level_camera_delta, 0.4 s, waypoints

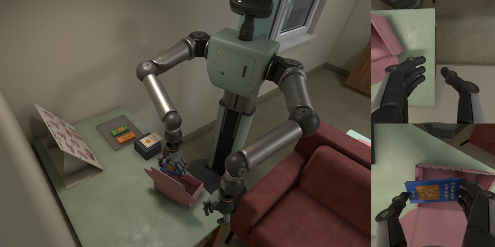R -5 933 730, 1 100 0, 93 -1 -38, 105, tips 0 -62 146, 23 61 147, 0 61 147, -23 61 147. L 181 882 466, -8 100 3, 56 7 -82, 31, tips 0 25 145, 23 -24 146, 0 -24 146, -23 -23 147. Base. Camera 1824, 4 65 75, 100 -7 0

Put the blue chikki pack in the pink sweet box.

R546502458499522500486t500510501i500494501m500494501r500494501 L501501500500500500501t500500500i500499500m500500500r500500500
